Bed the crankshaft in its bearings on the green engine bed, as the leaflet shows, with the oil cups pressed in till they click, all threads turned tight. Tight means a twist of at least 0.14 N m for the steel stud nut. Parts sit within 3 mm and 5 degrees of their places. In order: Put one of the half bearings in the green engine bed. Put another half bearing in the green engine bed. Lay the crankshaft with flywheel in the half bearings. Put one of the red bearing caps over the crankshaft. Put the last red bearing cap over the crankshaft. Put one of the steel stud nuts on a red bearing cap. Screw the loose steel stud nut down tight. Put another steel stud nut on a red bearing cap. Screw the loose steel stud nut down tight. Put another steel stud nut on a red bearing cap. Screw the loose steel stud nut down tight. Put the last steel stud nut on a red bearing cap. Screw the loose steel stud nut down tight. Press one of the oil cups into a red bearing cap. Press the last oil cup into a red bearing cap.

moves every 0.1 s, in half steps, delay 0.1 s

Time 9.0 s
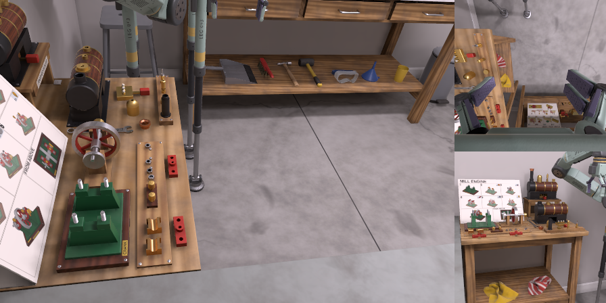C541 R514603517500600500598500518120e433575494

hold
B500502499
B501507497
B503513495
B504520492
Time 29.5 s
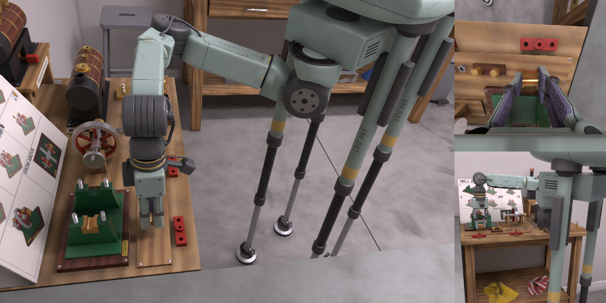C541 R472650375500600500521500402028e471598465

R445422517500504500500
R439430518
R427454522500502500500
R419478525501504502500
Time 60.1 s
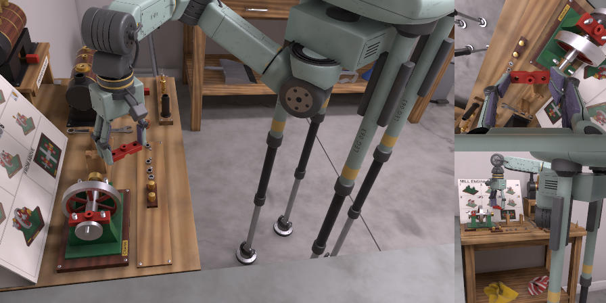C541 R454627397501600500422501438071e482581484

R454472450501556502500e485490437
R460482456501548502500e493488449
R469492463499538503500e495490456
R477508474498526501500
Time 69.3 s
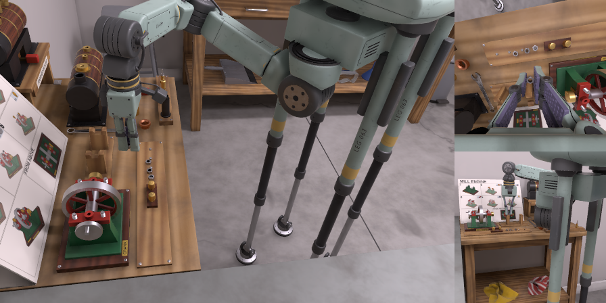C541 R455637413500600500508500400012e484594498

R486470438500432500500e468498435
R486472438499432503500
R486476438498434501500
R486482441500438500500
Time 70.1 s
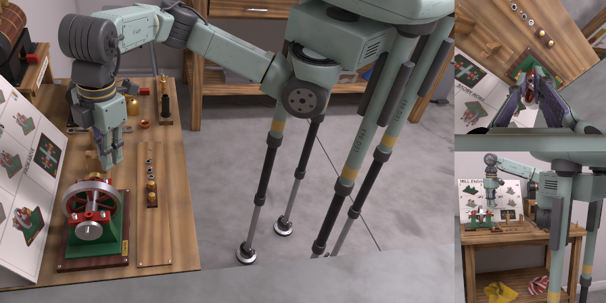C541 R449628389500600500582500443012e474593473

R498510485500486500500
R500512496
R500508500
hold
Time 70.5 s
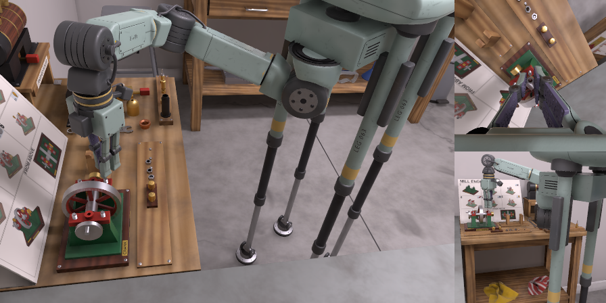C541 R449630386500600500587500450012e473594469

hold
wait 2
R500504500
R500508500
R498510501
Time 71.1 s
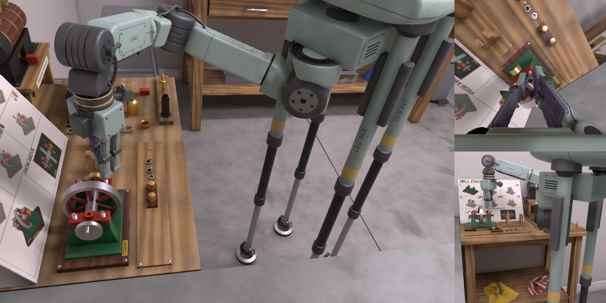C541 R449631386500600500586500450012e473595470

R498512501
R500512500
R500512500
R500512500
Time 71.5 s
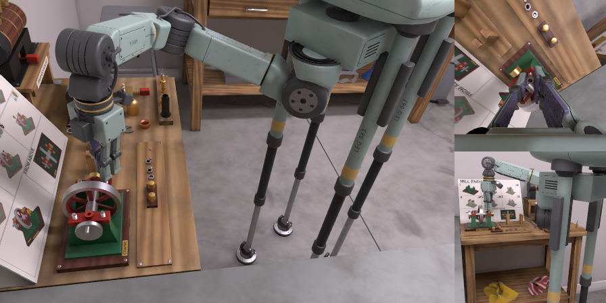C541 R449633386500600500586500450012e472596470

R500512500
R500512500
R500510500
R500510500
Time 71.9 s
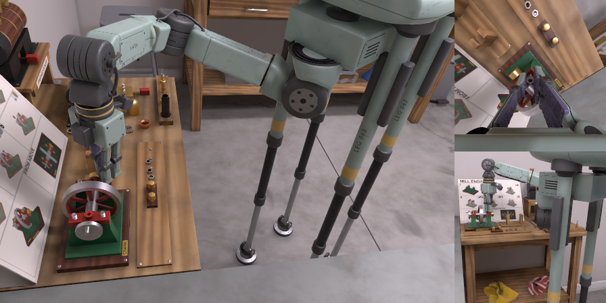C541 R449636386500600500586500450012e472597470

R500508500
hold
R500500500
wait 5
R502500499500544500500
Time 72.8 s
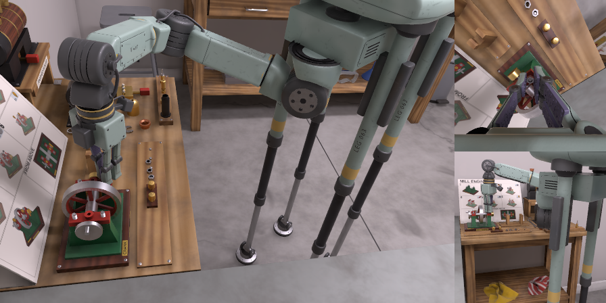C541 R449636386500600500586500450012e472598471

R503500498500588500500
R502500496500606500500
R502500496500604500500
R501500497500574500500
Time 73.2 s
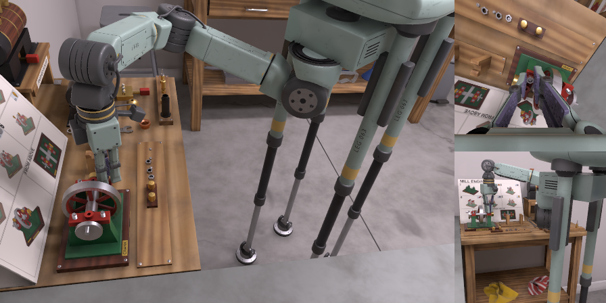C541 R449636386500600500543500410012e473595471

R500500500500536500504
R500500500500474500500
R499500503500420500500
R498500504500394500500
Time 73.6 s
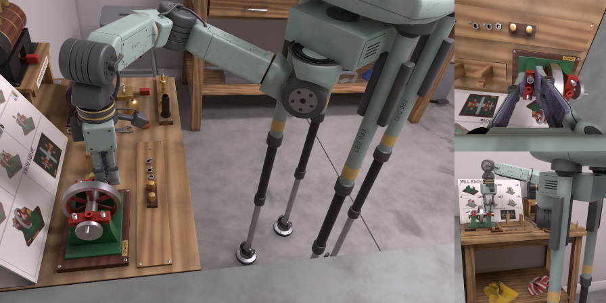C541 R449636386500600500537500407017e473594471

R498500504500396500500
R497500502500418500500
R497502499500454500493
R499500498500518500500
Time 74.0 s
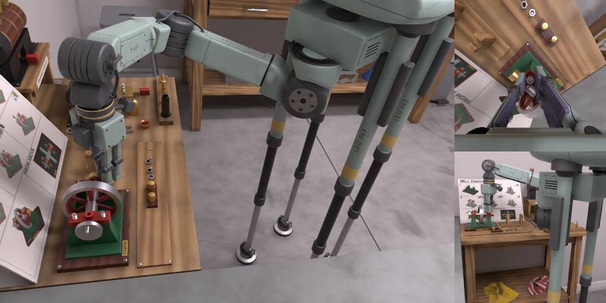C541 R449636386500600500586500448017e472598471

R502498496500574500500
R502498496501604502500
R502498496500604500500
R502498496500580500500
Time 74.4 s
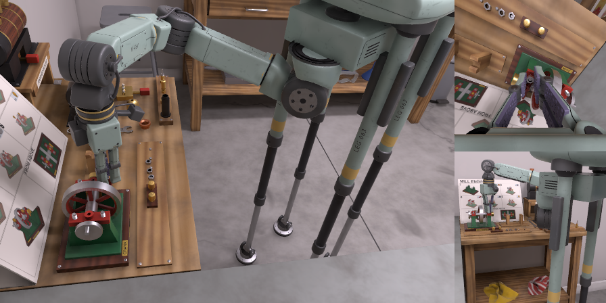C541 R449637386500600500549501413013e473596471

R501498497500548500510
R500498500500482500504
R499500503500424500500
R498502504500396500500
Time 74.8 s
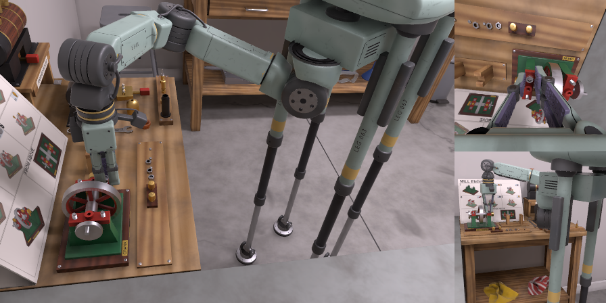C541 R449636386500600500546500411017e473595470

R498500504500398500500
R499500503500420500500
R498502501500452500493
R500500500500518500500
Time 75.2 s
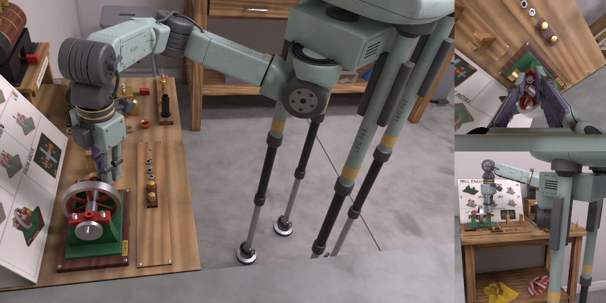C541 R449637386500600500587500450014e472599470

R503500498500576500500
R502500496500602500500e508472502
R502500496500604500500
R502500496500580500500
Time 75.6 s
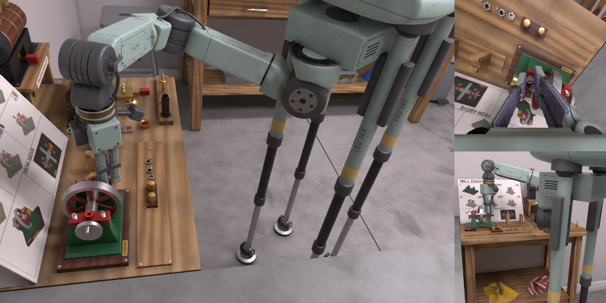C541 R449637386500600500549500413013e473596471

R501498497500548500510
R500498500500484500503
R498498501500424500500
R498502504500396500500
